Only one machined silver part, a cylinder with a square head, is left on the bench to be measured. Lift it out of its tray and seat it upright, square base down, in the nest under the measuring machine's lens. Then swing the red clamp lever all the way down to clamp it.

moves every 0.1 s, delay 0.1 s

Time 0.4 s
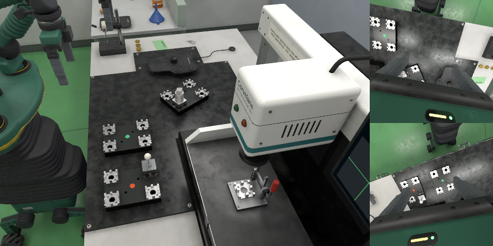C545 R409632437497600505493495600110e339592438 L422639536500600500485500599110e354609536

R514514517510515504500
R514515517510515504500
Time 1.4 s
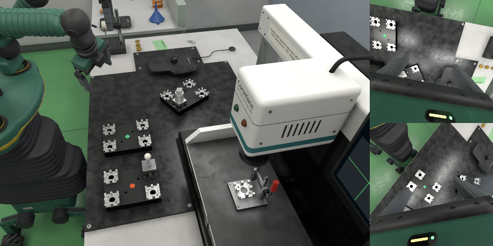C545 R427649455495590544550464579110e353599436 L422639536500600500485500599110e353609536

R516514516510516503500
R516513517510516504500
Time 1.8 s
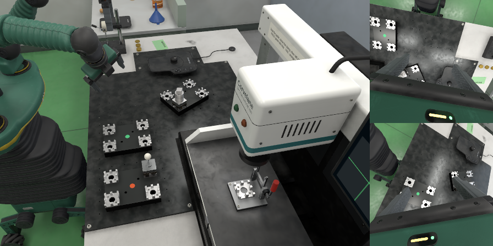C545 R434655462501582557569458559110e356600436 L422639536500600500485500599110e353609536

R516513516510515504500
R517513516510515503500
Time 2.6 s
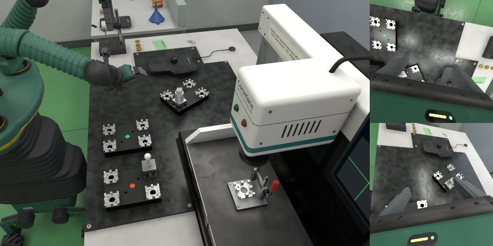C545 R450668476522563575590458509110e360603436 L422639536500600500485500599110e353609536

R517513515510515504500
R517514515510515504500
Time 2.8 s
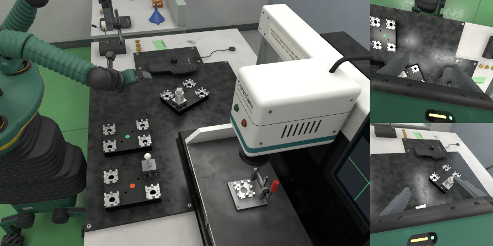C545 R454672479528558576592461495110e362604436 L422639536500600500485500599110e353609536

R517514515510516504500
R517513515510516503500
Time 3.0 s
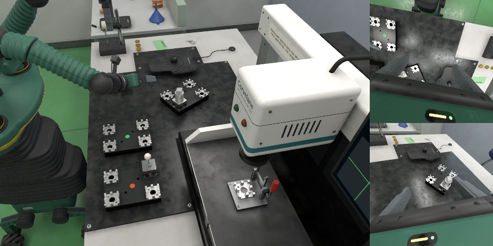C545 R458675482535553577592465481110e363605437 L422639536500600500485500599110e353609536

R517513514509515503500
R517513514509515504500
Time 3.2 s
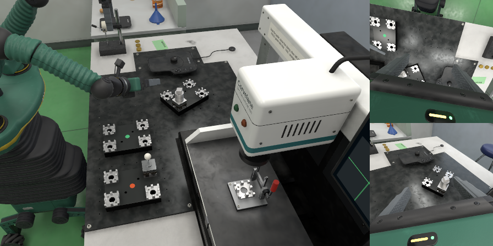C545 R462678485543549576590470469110e364606437 L422639536500600500485500599110e353609536

R517514514510515504500
R517514515510515504500
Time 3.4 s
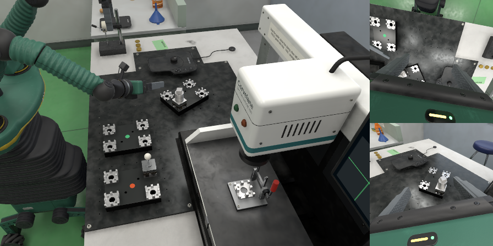C545 R466682488549545575587476457110e367608438 L422639536500600500485500599110e353609536

R517514514510516503500
R517515514509516503500e511511510
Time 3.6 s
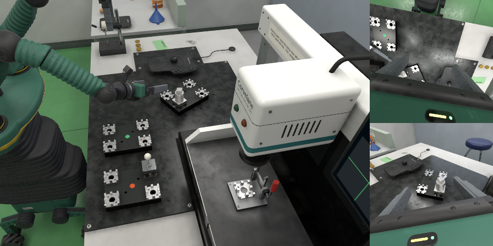C545 R470685491557541572582483445110e369610439 L422639536500600500485500599110e353609536

R518519514509515504500e514515512
R518524515510515504500
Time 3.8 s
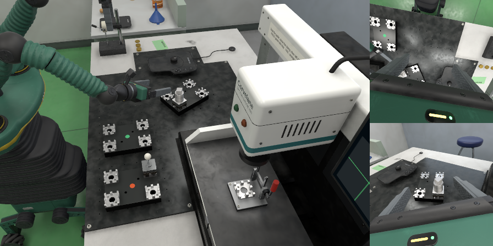C545 R475689493563538568576490435110e371613441 L422639536500600500485500599110e353609536

R517531514509513503500
R514535512506510502500
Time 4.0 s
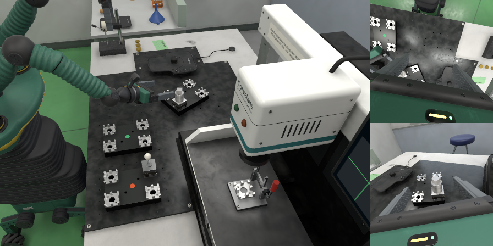C545 R479696496568535564569497428110e376618444 L422639536500600500485500599110e353609536

R510532509503507501500
R505524506
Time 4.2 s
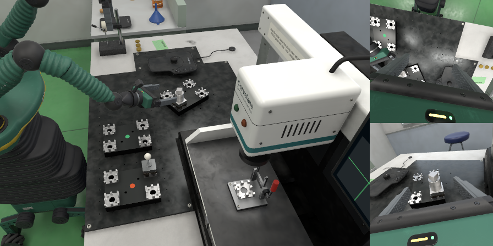C545 R481704498571535561565500424110e379623446 L422640536500600500485500599110e353609536

R501514503500501499500
hold
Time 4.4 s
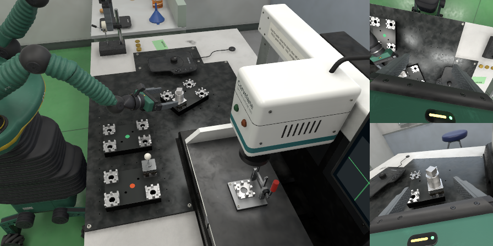C545 R482708499572534560564500423110e381626447 L422639536500600500485500599110e353609536

hold
hold
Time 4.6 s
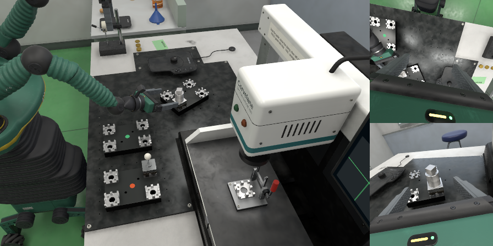C545 R482708499572534560564500423110e381626447 L422639536500600500485500599110e353609536

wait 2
R498497501
R498496501
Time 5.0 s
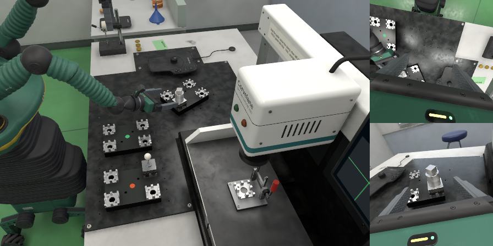C545 R482708499572534560564500423110e381626447 L422639536500600500485500599110e353609536

hold
hold
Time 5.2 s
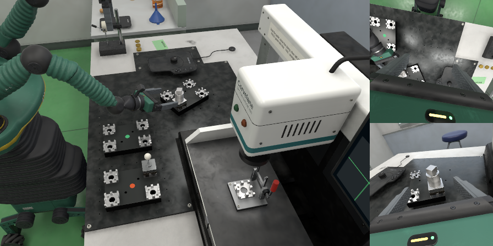C545 R482707499572534560564500423110e381626447 L422639536500600500485500599110e353609536

hold
R508501505500500500485
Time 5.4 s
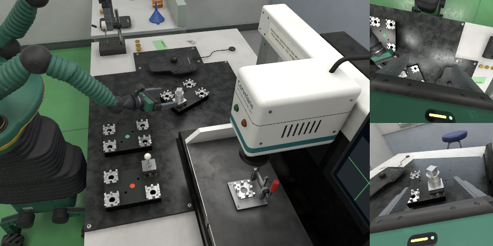C545 R482707499572534560564500423110e381626447 L422639536500600500485500599110e353609536

R517504510500499500466
R523506514
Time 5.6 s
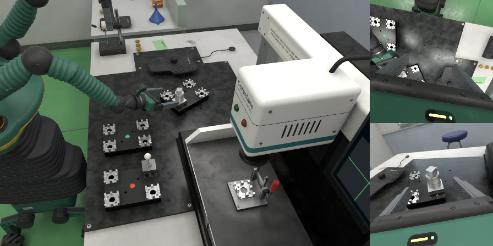C545 R485708502571534561565500424093e383629448 L422639536500600500485500599110e353609536

R525507515500500500472
R521507515
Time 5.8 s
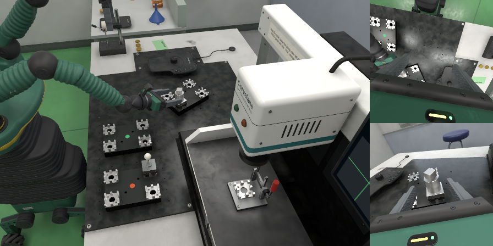C545 R491710505571535561565500424065e385635449 L422639536500600500485500599110e353609536

R516505513500500500492
R513504511
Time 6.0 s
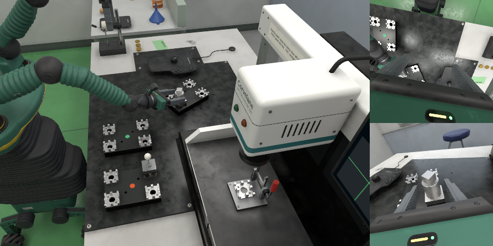C545 R495712508571535561565500424057e387639450 L422639536500600500485500599110e353609536

R510503508
R505502505
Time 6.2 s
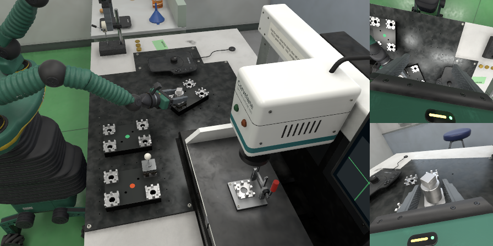C545 R498713510571535561565500424057e388643451 L422639536500600500485500599110e353609536

hold
L498499500
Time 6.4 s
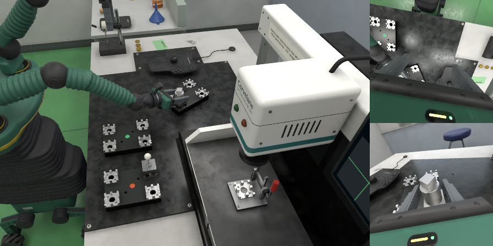C545 R498714510571535561565500424057e388644451 L422639536500600500485500599110e353609536

R498497499501500499460
R498498500500500500460
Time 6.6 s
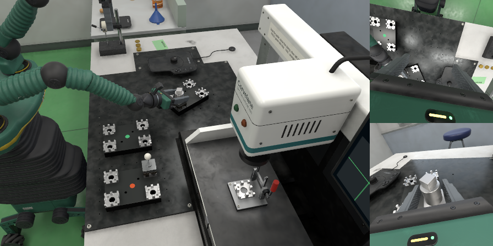C545 R498713510571534561565500424053e388644451 L422639536500600500485500599110e354610536

R499499500500500500460
R499498500500500500460
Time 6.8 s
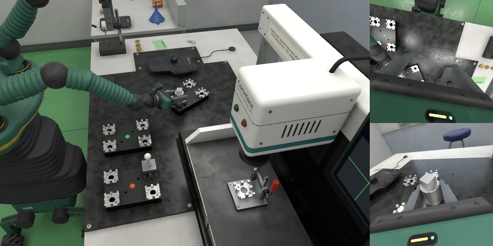C545 R498714510571534561565500424041e388644451 L422639536500600500485500599110e354610536

R499496500
R499487500
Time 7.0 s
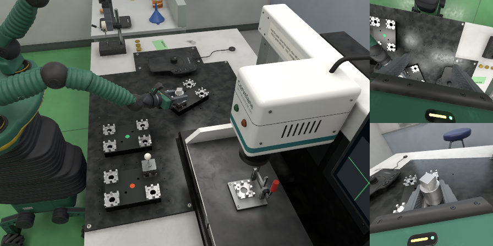C545 R498714510571535561565500424041e388643451 L422639536500600500485500599110e354610536

R498476498
R495464491
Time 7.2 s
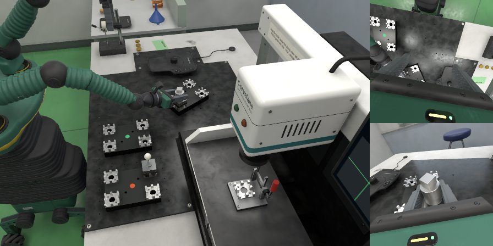C545 R498710510571535561565500424041e387640450 L422640536499600500485500599110e354610536

R492456483e489470492
R490453476
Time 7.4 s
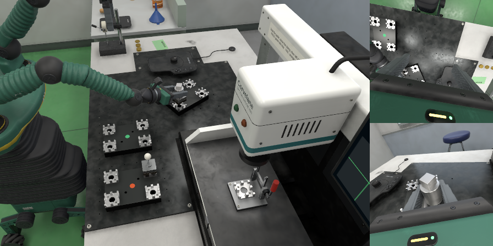C545 R497701506571535561565500424041e385633448 L422640536499600500485500599110e353609536

R488453471
R487457466500501499500
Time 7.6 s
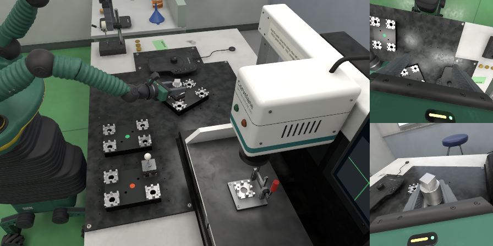C545 R495692500571535561565500424041e381626445 L422639536500600500485500599110e353609536

R486462462500502499500
R485469457500503500500
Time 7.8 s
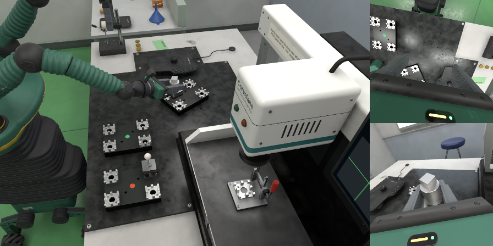C545 R492684492572534560564500423041e376619441 L422639536499600500485500599110e353609536

R484474453501503500500
R483479451501504500500
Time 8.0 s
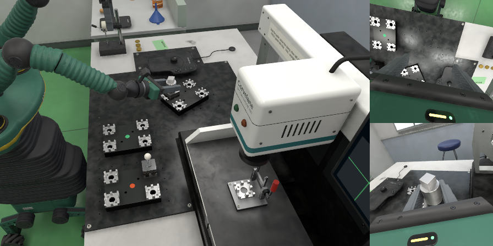C545 R489679482574534558562500421041e372613438 L422639536499600500485500599110e354609536

R483481451500504500500
R483483451500505499500
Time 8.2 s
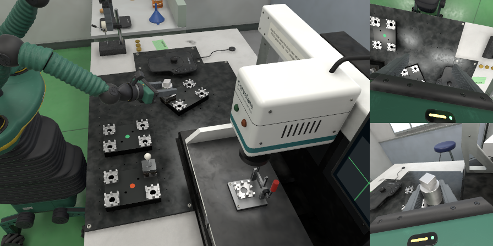C545 R485676472576534556559501419041e367609434 L422639536499600500485500599110e354609536

R483483451500505499500
R484484455500504500500
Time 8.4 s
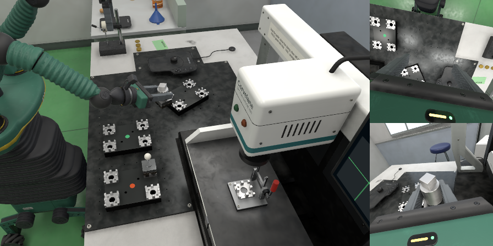C545 R482673461578534553556500417041e363606431 L422639536499600500485500599110e354609536

R485485460500503500500
R489489469500503500500
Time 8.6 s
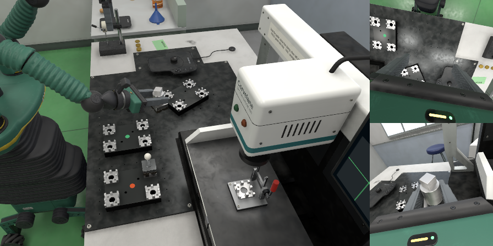C545 R479670452579534551554500416041e360603429 L422639536499600500485500599110e354609536

R492491479500502500500
R495494490
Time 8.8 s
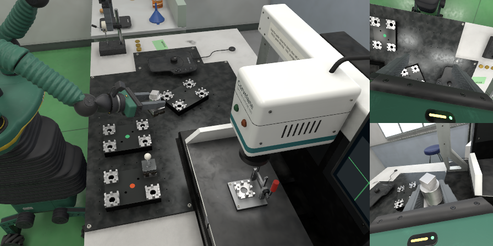C545 R477669448580534550553501415041e358602428 L422639536500600500485500599110e354609536

hold
hold
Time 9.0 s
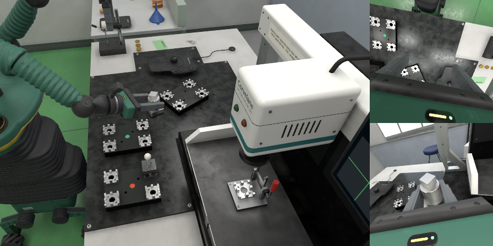C545 R477669447580534549552501415041e358602428 L422640536500600500485500599110e354610536

hold
R498496500 B501495501
B502485502
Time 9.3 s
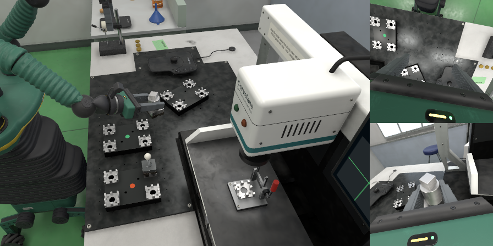C545 R477669447580534549552500415041e358602427 L422640536500600500485500599110e354610535

B503474503
B504465504
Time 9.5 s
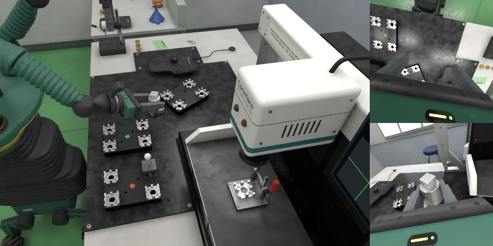C545 R479668444580535549553500415041e360602422 L423640533500600499485501599110e355609530

R500500491 B506456504
B507449505
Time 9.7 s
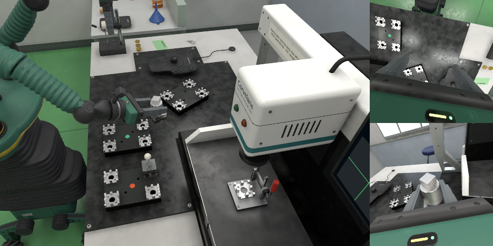C545 R482668434579534550553500415041e363603413 L425640523500600499484501599110e358610521

B507444507
B508440507
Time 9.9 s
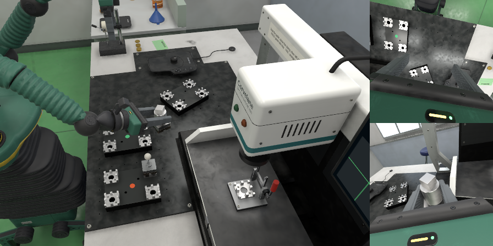C545 R486669423579534551554501416041e367603401 L429640511500600500483500599110e361610509

B509436507
B508435507
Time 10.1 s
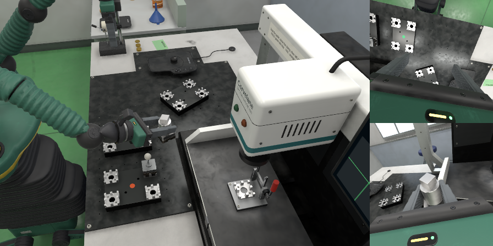C545 R490669412578534552555500417041e372602388 L432640499500600500482500598110e364610496

B508436507
B508439507
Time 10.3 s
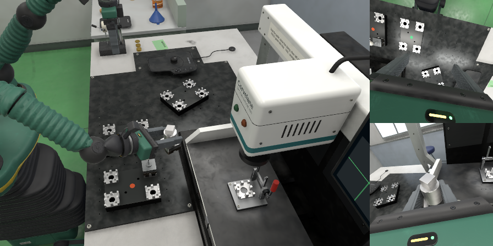C545 R495669399578534553556501417041e377602375 L436640486500600500481500598110e368609483

B508443506
B507449505
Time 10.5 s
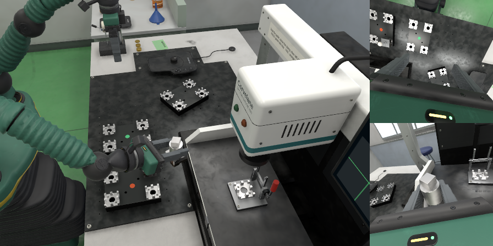C545 R500669388577534554557501418041e382602364 L440639474500600500480500598110e371609471

B506456505
B504464504
